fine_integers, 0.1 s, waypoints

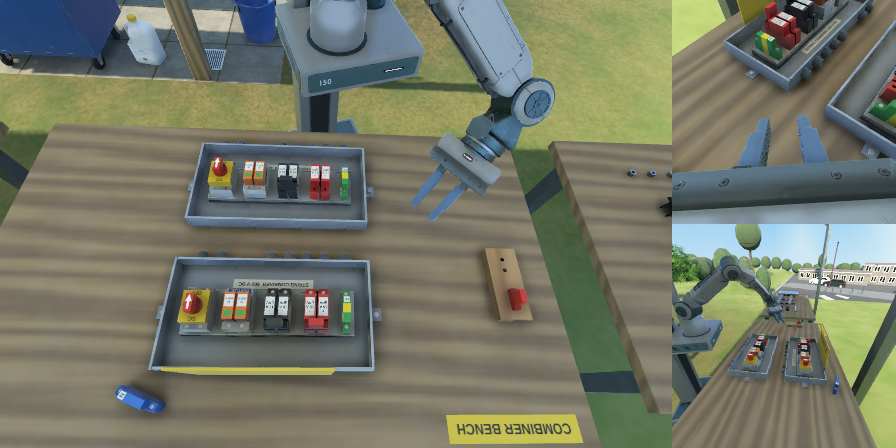R 645 -26 110, 33 -70 -63, -91 -42 0, 29. Base. Camera 862 -293 606, -42 18 -89, 31 95 5
64455,-2566,10986,20978,-13325,9912,2887,0,0,0

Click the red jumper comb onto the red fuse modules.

66583,-887,10661,22017,-12061,10529,2887,0,0,1
